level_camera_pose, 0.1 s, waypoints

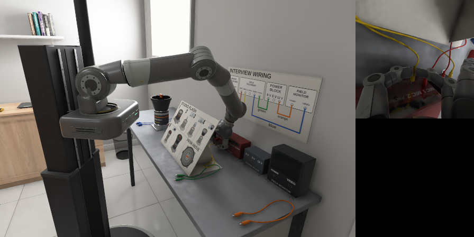R 227 543 1099, -28 90 35, -49 -44 75, 3, tips 0 -16 157, 30 121 160, 0 11 159, -30 125 156. Base. Camera 579, 0 33 94, 100 -1 0
R557636525472590535451456575003t500500500i500500500m500500500r500500500 B500500500

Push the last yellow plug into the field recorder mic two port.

R557636525473590534451457576000t500506496i500505495m500490494r500501499
